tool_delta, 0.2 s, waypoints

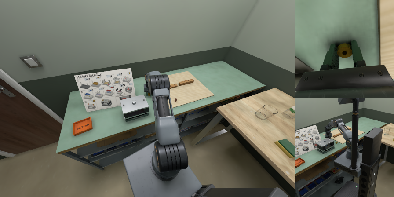R 13 680 675, -1 100 -1, 99 1 13, 31. Base. Head -28 48. Camera 696, 0 74 67, 100 0 0

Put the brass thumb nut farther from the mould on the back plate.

R500500494500500500488
